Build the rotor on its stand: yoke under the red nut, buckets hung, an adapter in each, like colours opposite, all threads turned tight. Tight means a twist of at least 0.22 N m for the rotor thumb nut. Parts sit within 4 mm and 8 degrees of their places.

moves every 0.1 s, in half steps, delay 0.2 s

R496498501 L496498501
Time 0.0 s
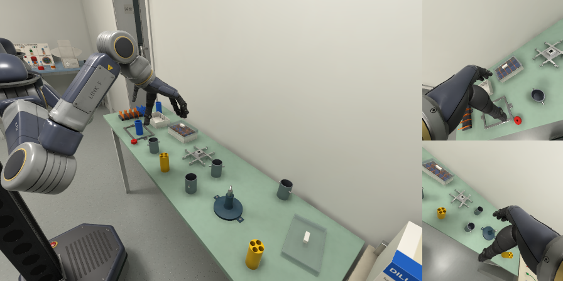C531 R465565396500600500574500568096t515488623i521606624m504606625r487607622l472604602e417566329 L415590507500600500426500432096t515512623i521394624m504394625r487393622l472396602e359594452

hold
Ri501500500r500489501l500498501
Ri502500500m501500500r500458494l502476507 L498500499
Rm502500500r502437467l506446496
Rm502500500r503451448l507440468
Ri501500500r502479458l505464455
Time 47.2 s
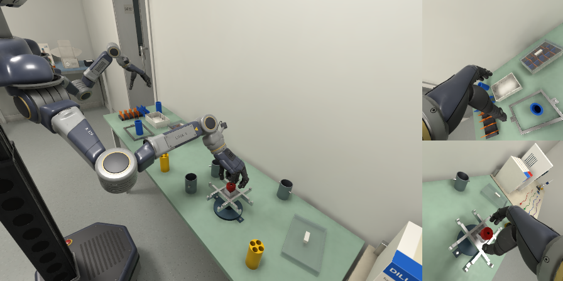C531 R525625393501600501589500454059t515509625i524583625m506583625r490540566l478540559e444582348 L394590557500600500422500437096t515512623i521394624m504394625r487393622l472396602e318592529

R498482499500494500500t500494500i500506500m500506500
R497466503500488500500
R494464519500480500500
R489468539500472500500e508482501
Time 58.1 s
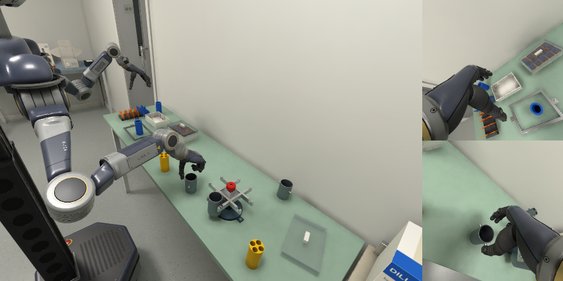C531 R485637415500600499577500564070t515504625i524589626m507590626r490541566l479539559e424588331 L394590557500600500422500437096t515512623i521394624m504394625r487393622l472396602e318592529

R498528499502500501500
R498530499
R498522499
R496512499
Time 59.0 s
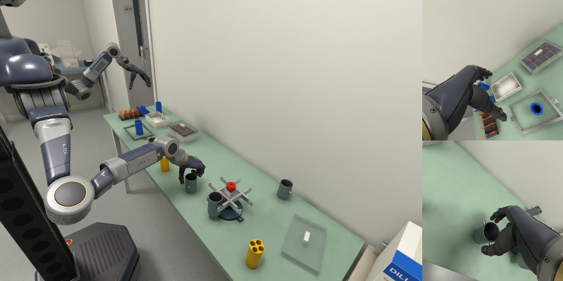C531 R484643415500600500577500564070t515504625i524589626m507590626r490541566l479539559e422591332 L394590557500600500422500437096t515512623i521394624m504394625r487393622l472396602e318592529

hold
R501498498
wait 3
Rt500507500i500493500m499492500
Rt500510500i500490500m499488500
Rt500510500i500490500m500488500
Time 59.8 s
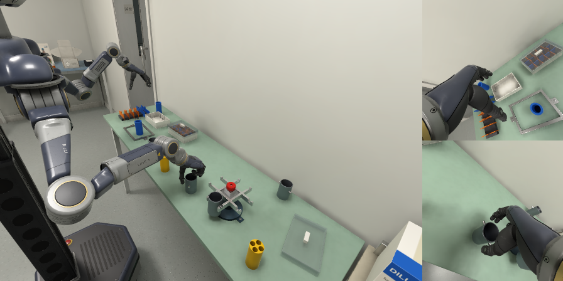C531 R485643415500600500577500564070t515505625i524589626m507589626r490541566l479539559e422591332 L394590557500600500422500437096t515512623i521394624m504394625r487393622l472396602e318592529

Rt500510500i500490500m500494500
Rt500508500i500494500m500494500
Rt501503499i499497499m500496498
Rt502515497i499492498m500491497r500500498l500500498
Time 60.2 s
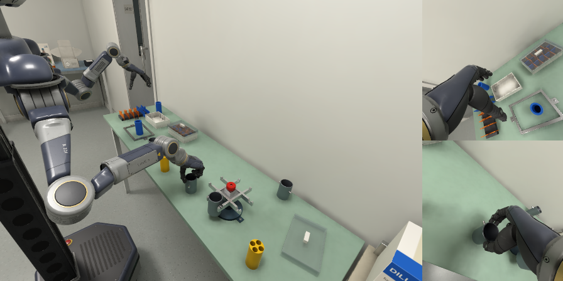C531 R485643415500600500577500564047t514515625i524577626m506577626r490541566l479539559e422591332 L394590557500600500422500437096t515512623i521394624m504394625r487393622l472396602e318592529

Rt503527493i498486497m500486495r500500497
R498488499500504500500t502531492i499486497m500486496r500500497l501500497
R498470499500510500500t502532492i498483497m499483496r500500497
R498446499500518500500t502530493r500500497l501501498
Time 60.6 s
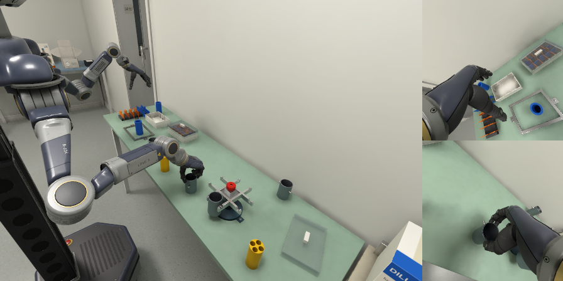C531 R485643415500600500577500563045t515516624i524576625m506575625r490541564l479539557e422591332 L394590557500600500422500437096t515512623i521394624m504394625r487393622l472396602e318592529

R498426499500524500500t502529493i498484497m499484496r500500497l500500498e522482503
R503416499500530500500t502526494i499487497m500487496r500500497l500500498e532476506
R510416495500534500500t501522496i499489498m501489497l500500498e538474513
R523426493500536500500t501519496i499490498m501491497r500501497l500501498e541472516
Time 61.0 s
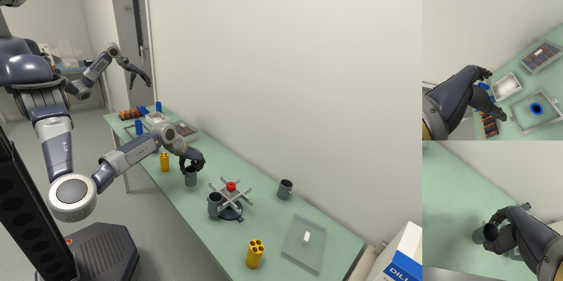C531 R485630415500600500586500551044t515516624i524575625m505574626r490540560l479540554e425589332 L394590557500600500422500437096t515512623i521394624m504394625r487393622l472396602e318592529

R538440488500536500500t501517497i499491498
R557460481500534500500t500516498i499492499m500492498l500501499
R573480476500534500500t501518497i499491499m499491498r499501499l500501499
R579494474498534499500t501522496i499490498m499490497
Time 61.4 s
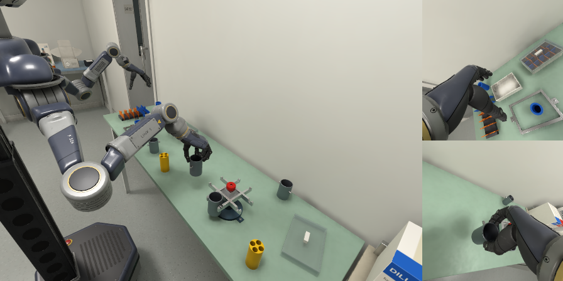C531 R492615413500600501597500526045t515515624i524575625m507574625r490541557l479541552e433583335 L394590557500600500422500437096t515512623i521394624m504394625r487393622l472396602e318592529

R579502474498530499500t501523496i499490498r499501499e531484527
R562506479501524498500t501522496r500501499e524488523
R534512486501518498500t502523496e513498517
R513512494499510497500
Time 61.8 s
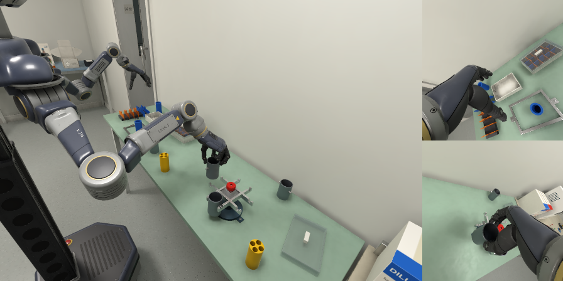C531 R510615408499600500600501502045t514515624i524575625m506574625r490542556l478542551e440580341 L394590557500600500422500437096t515512623i521394624m504394625r487393622l472396602e318592529

hold
hold
R497498501500500500500
R498498499
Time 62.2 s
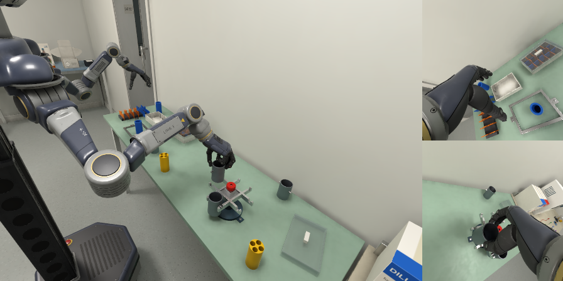C531 R513617406500600500600500495045t515515624i524575625m506574625r490543556l478542551e441580343 L394590557500600500422500437096t515512623i521394624m504394625r487393622l472396602e318592529

hold
R498502499
R497510501
R497520501501500498500
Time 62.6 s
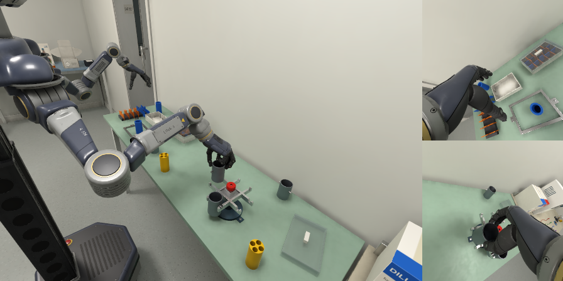C531 R513617406500600500600500495045t515515624i524575625m506574625r490543556l478542551e442580343 L394590557500600500422500437096t515512623i521394624m504394625r487393622l472396602e318592529

R497528501
R498538499
R498548499e494518506
R498548499e494516504
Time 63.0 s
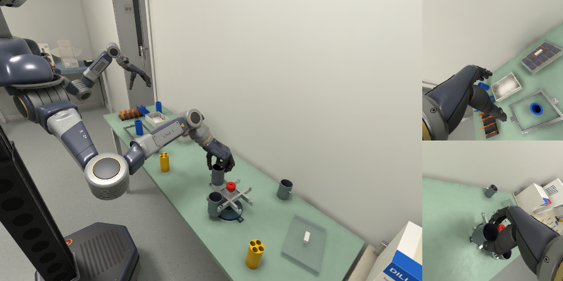C531 R513623407501600500600499495045t515515624i524575625m506574625r490543556l478542551e440583344 L394590557500600500422500437096t515512623i521394624m504394625r487393622l472396602e318592529

R498536499
R498524499
R496518499
R496512499
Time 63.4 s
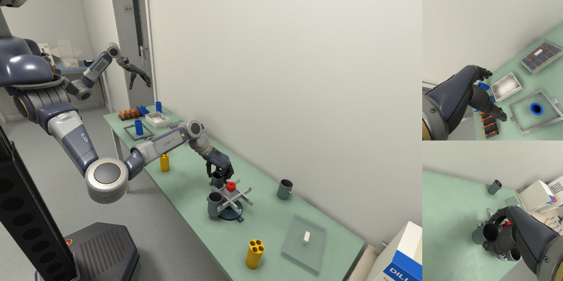C531 R513632407501600500600499495045t515515624i524575625m506574625r490543556l478542551e439587344 L394590557500600500422500437096t515512623i521394624m504394625r487393622l472396602e318592529

R498504499
hold
hold
hold
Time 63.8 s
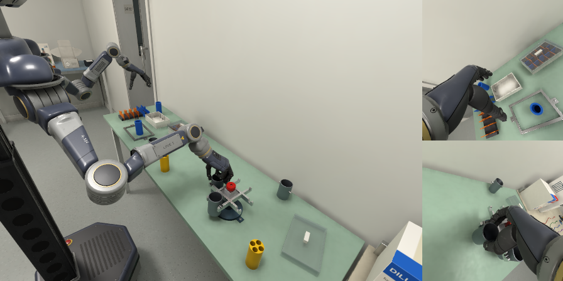C531 R513635407501600500600499495045t514515624i524575625m506575625r490543556l478542551e438588345 L394590557500600500422500437096t515512623i521394624m504394625r487393622l472396602e318592529

hold
Rt501511499i499495500m500495499
Rt499500500i500499500m500499500
Rt500499500i500501500m500501500
Rt500498500i500503500m500503500
Rt501497500i500504500m500504500
R498494499t501493500i500508500m500509500r500499502l500499501
R498476499500494500500t501491500i500511500m500512500r500497503l501497503
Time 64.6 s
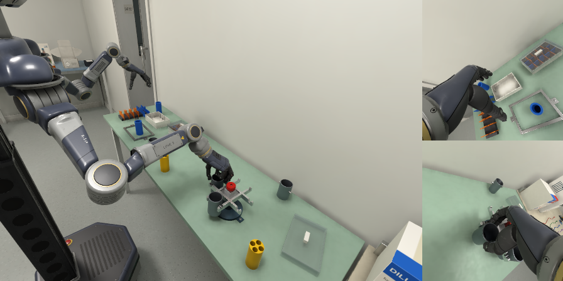C531 R513635407501600500600499495049t514513625i524577626m506577626r490543556l478542551e438588345 L394590557500600500422500437096t515512623i521394624m504394625r487393622l472396602e318592529

R495456503500488500500t500494500r500498506l500498505
R480442514500480500500t500497500r500499504l500499503e508472488
R459438533500472500500r500500503l500500502e508470488
R440458553500470500500r500500502l501500502e507486498
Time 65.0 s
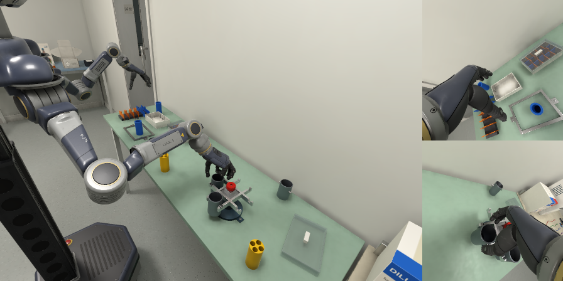C531 R513630407501600500600499499069t515505625i524588626m506589626r490540560l478539554e438586344 L394590557500600500422500437096t515512623i521394624m504394625r487393622l472396602e318592529

R424484567500472500500r500500502e505502510
R418498574500474500500r500500502l501500502e508508520
R417498575499474502500r500500502l500500502e513506523
R418498574499474502500r500500502e516506527
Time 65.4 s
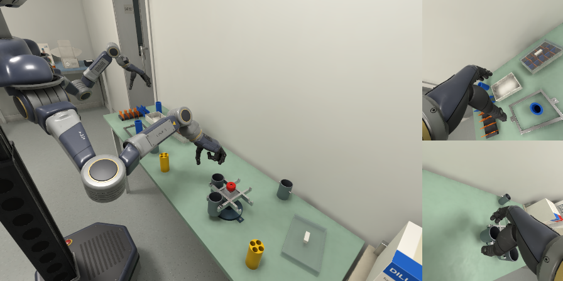C531 R501621418501600500598499521071t515504625i524589626m506590626r490540563l479539557e439583342 L394590557500600500422500437096t515512623i521394624m504394625r487393622l472396602e318592529

R418498574500472500500l500500501e517506531
R420500574502472501500e519504536
R420498574502474501500e521504543
R419498572500474500500e523504550
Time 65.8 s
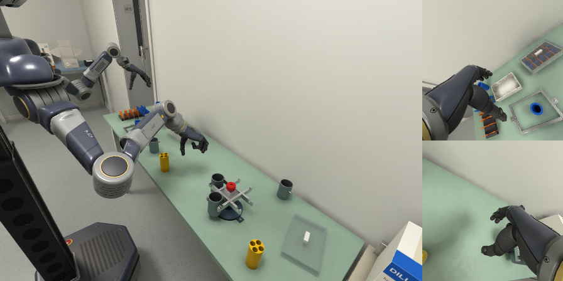C531 R483621435501600500592499540071t515504625i524589626m506590626r490540566l478539559e442584348 L394590557500600500422500437096t515512623i521394624m504394625r487393622l472396602e318592529

R419500572500474500500e524502555
R420500574499474502500e526500561
R418498574499472502500e522502567
R419496572502474501500e519500570
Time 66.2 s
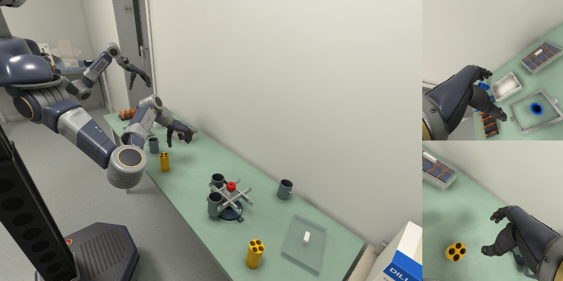C531 R465621452501600500582499558071t515504625i524589626m506590626r490540566l478539559e447585358 L394590557500600500422500437096t515512623i521394624m504394625r487393622l472396602e318592529

R421498572502474501500e515498575
R421498572500474500500e513496580
R419500572500472500500t500501500e506498582
R421508572502470501500e499502578
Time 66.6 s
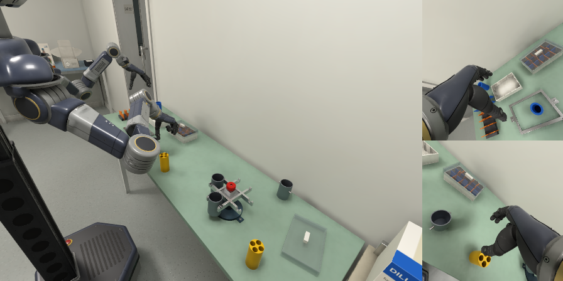C531 R448621468500600500568500573071t515504625i524589626m506590626r490540566l478539559e452585374 L394590557500600500422500437096t515512623i521394624m504394625r487393622l472396602e318592529

R426522568502470501500e494504568
R444546547502472501500e488514542
R466566526502472501500e486524510
R486562510502480501500e489522494
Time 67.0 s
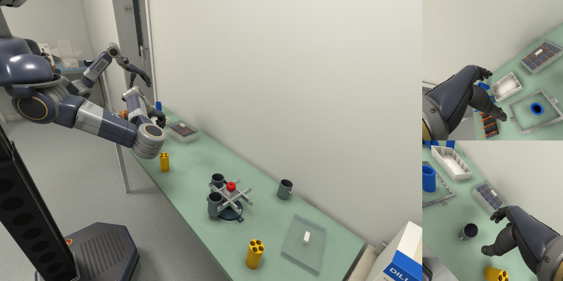C531 R430623485500600500550500587071t515504625i524589626m506590626r490540566l478539559e452585391 L394590557500600500422500437096t515512623i521394624m504394625r487393622l472396602e318592529

R498544499502488501500
R501522496500494500500
hold
hold
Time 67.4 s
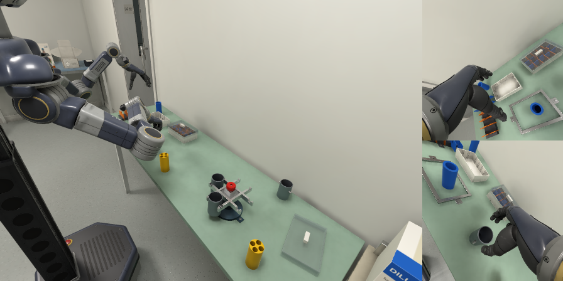C531 R426636489500600500536500593071t515504625i524589626m506590626r490540566l478539559e450589392 L394590557500600500422500437096t515512623i521394624m504394625r487393622l472396602e318592529

hold
R501514496
R501528496
R501530496
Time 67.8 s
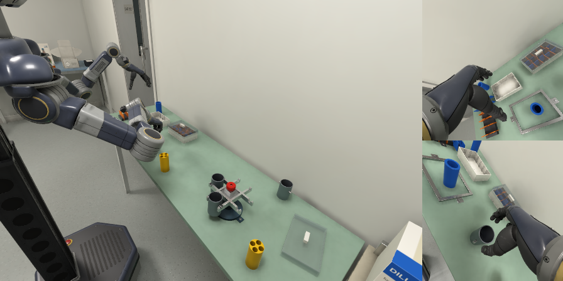C531 R426637489500600500535500594071t515504625i524589626m506590626r490540566l478539559e450589392 L393590557500600500422500437096t515512623i521394624m504394625r487393622l472396602e318592529

R499522497
R499512497
hold
hold
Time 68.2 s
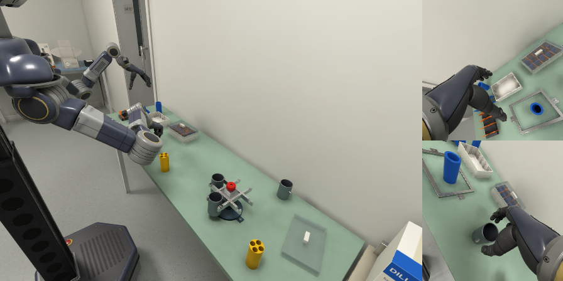C531 R426643488500600500535500594071t515504625i524589626m506590626r490540566l478539559e448592391 L394590557500600500422500437096t515512623i521394624m504394625r487393622l472396602e318592529

hold
Rt500507500i500493500m500492500
Rt500511500i500489500m500488500
Rt500511500i500490500m500488500
Rt500510500i500490500m500494500
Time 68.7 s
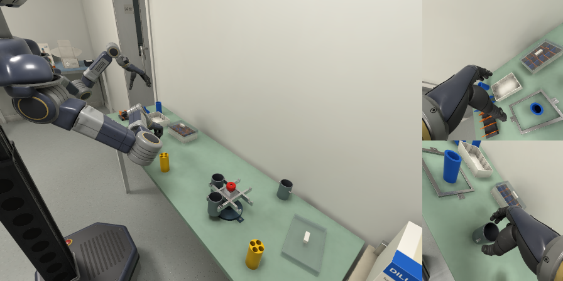C531 R426643488500600500535500594062t515508625i524585626m506585626r490540566l478539559e448592391 L394590557500600500422500437096t515512623i521394624m504394625r487393622l472396602e318592529

Rt500503500i500495500m500494500
Rt501503499m500496498
Rt502516497i499492498m500491497r500501498l500501498
Rt502529493i498487497m500487496r500500497l501500497
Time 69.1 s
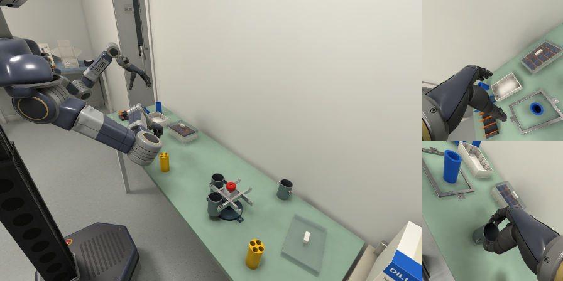C531 R426643488500600500535500594047t515515625i524577626m506577626r490540566l478539559e448592391 L394590557500600500422500437096t515512623i521394624m504394625r487393622l472396602e318592529

R499488497t502531492i498486497m500486496r500500497l501501497 L494498492
R499468497502498501500t502532492i498484497m500484496r500500497l501501498 L484498484
R501444498t502530493r500500497l501501498e515472505 L472498476
R501424498500498500500t502529493m500485496r500500497l500500498e521458511 L467498468
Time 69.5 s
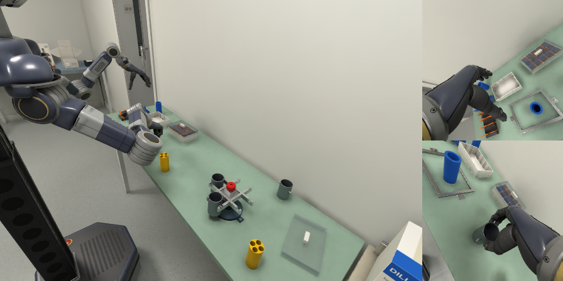C531 R426642488500600500535500594044t515517624i524576625m506576625r490540563l479540556e448592391 L393590556500600500422500437096t515512623i521394624m504394625r487393622l472396602e318592529

R503410491500496500500t502526494i499487497m500487496r500500497l500500498e523454506 L467498468500498500500
R514406477500494500500t501523495i499489498m500489497l500500498e523454489 L473498474
R529416457500494500500t501520496i499490498m500490497r500501498l500501498e519460462 L484498484
R543438436500494500500t501519497i498491499r500501498l500501498e514468433 L494498492
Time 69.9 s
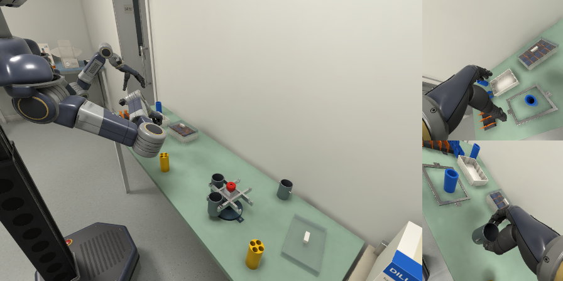C531 R427624487500600500532500595044t515516624i524575625m506575625r490540559l479540553e452584391 L386590550500600500423500436096t515512623i521394624m504394625r487393622l472396602e314595527

R552462422500496500500t501518497m500491498
R555478417500496500500r499501499l500501499
R556488416500496500500
R559492414500496500500e475494401
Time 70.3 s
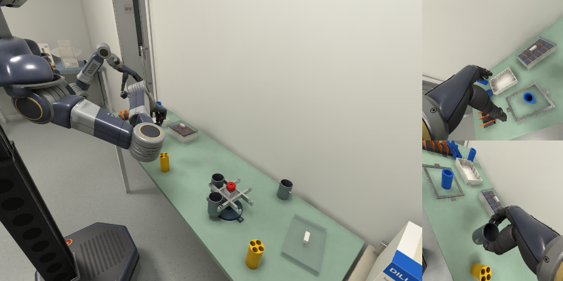C531 R437613473500600500529500596045t515515624i524575626m506575626r490541557l478541551e455578377 L385590549500600500423500436096t515512623i521394624m504394625r487393622l472396602e313596526

R559492414500496500500t501519496r500502499
R559490414498496499500
R556490416497494501500 L499500497
R558492416t501520497i499490498m500489497e459496433
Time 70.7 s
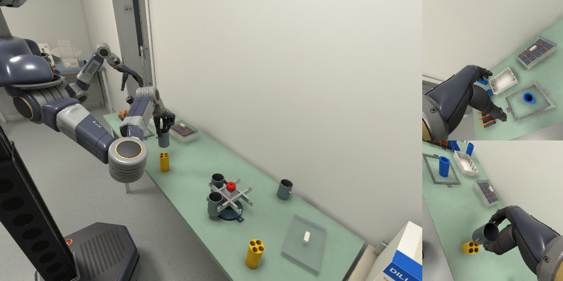C531 R450611454500600501526499597045t515516624i524576626m506575626r490543556l478542551e449578355 L385590549500600500423500436096t515512623i521394624m504394625r487393622l472396602e313596526

R558492416500496500500t501521496i499489498e457496439
R556490416501496498500e459498448
R556490416498496499500e465498459
R559492414498494499500e469496466
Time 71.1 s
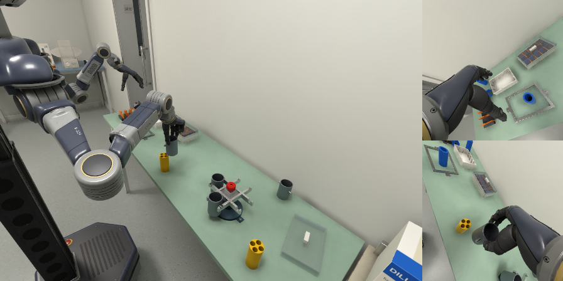C531 R463609436500600501523500597045t515516624i524575626m506575626r490543556l478542551e439577339 L385590549500600500423500436096t515512623i521394624m504394625r487393622l472396602e313596526

R558492416500494500500e474494472
R558490416500496500500
R553492419498496499500
R548492428498496499500
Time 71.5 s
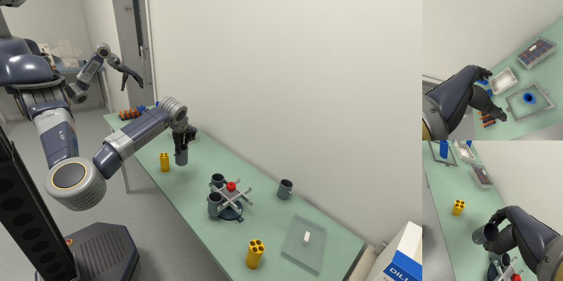C531 R476608417500600501519500598045t515516624i524575626m506575626r490543556l478542551e431577330 L385590549500600500423500436096t515512623i521394624m504394625r487393622l472396602e313596526

R539492441e496490492
R527494456500498500500e501488496
R515496474
hold
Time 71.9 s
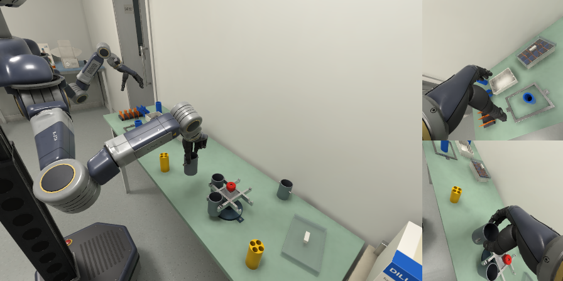C531 R487606402500600500517500599045t515516624i524575626m506575626r490543556l478542551e429576328 L385590549500600500423500436096t515512623i521394624m504394625r487393622l472396602e313596526

hold
hold
R498498499
Rt500520496i499490498
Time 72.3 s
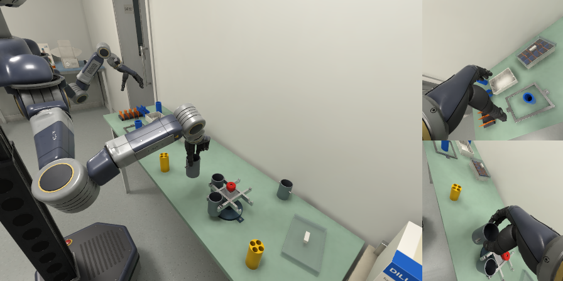C531 R488606400500600500516500599045t515516624i524575626m506575626r490543556l478542551e429575328 L385590549500600500423500436096t515512623i521394624m504394625r487393622l472396602e313596526

B506497497
B517490491
R504500501 B528483484
B538478478
B545474474
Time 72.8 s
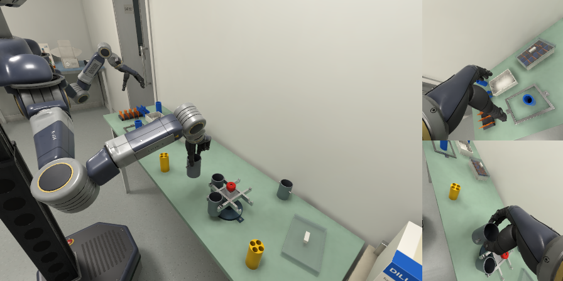C531 R490605398500600500518500598045t514516624i524575626m506575626r490543556l478542551e432575327 L388589549501600500422501437096t515512623i521394624m504394625r487393622l472396602e318596527

Rt502521496 B549471471
B550470471
B548471472
B543474474
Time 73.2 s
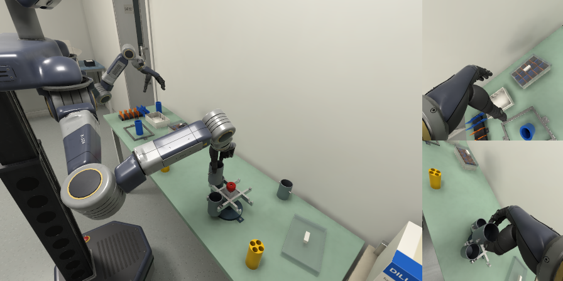C531 R512606390500600500525500597045t514516624i524575626m506575626r490543556l478542551e447575323 L423590547500600500418500443096t515512623i521394624m504394625r487393622l472396602e349596531

B536478478
B527484484
B516490491
hold
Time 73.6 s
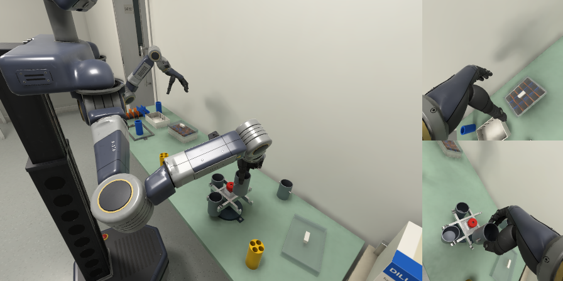C531 R533607378499600500533500594045t514516624i524575626m506575626r490543556l478542551e461575317 L456590542500600500413500450096t515512623i521394624m504394625r487393622l472396602e380596533

hold
hold
hold
hold
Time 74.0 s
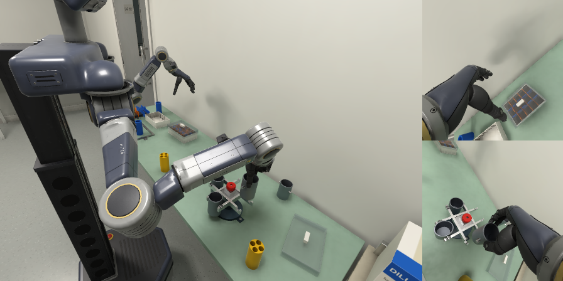C531 R536606376500600500534500594045t514516624i524575626m506575626r490543556l478542551e464575316 L462590541500600500413500451096t515512623i521394624m504394625r487393622l472396602e387596532

hold
hold
hold
hold
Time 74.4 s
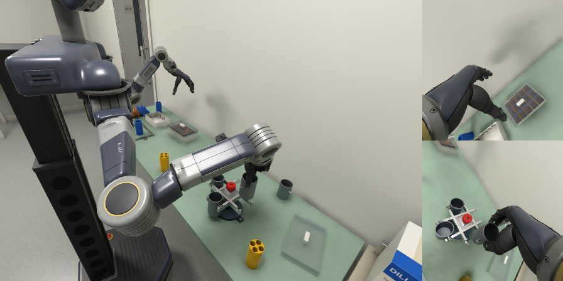C531 R537606376499600500534500594045t514516624i524575626m506575626r490543556l478542551e465575316 L463590541500600500413500451096t515512623i521394624m504394625r487393622l472396602e387596532

hold
R499510504
R498526506
R498536506t503521497i498490498m501489497
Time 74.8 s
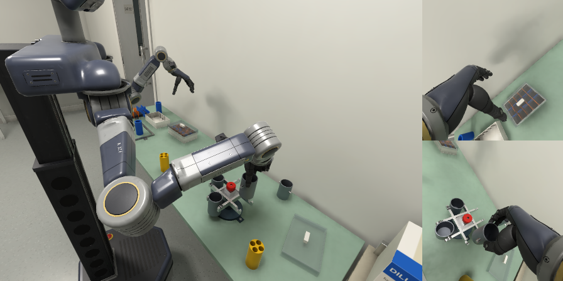C531 R536606376500600500534500594045t514516624i524575626m506575626r490543556l478542551e465575316 L462590541500600500413500451096t515512623i521394624m504394625r487393622l472396602e387596532

R496538505498500499500
R496532505
R496522505
R497512501
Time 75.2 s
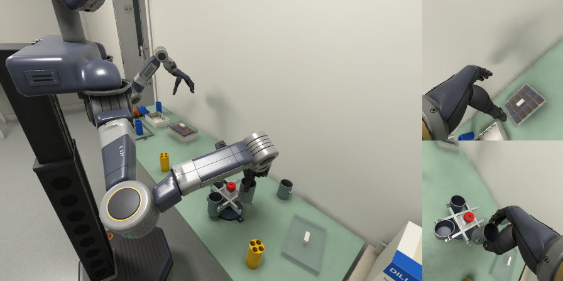C531 R536614377500600500534500594045t515515624i524575626m506575626r490543556l478542551e464579317 L462590541500600500413500451096t515512623i521394624m504394625r487393622l472396602e387596532

Rt501520496m500490497
hold
hold
R497506501
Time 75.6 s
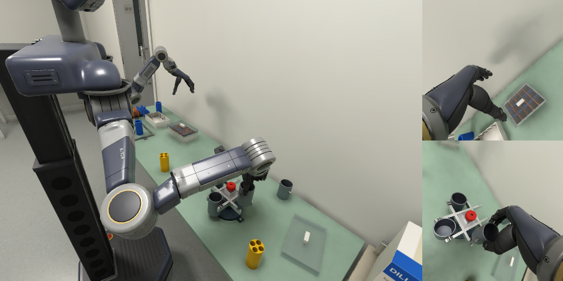C531 R536617378500600499534501594045t516515625i524575626m506575626r490543556l478542551e463581318 L462590541500600500413500451096t515512623i521394624m504394625r487393622l472396602e387596532

R497516501501498498500e499504502
R498526499t501522496e499506502
R498532499
R498542499500500500500
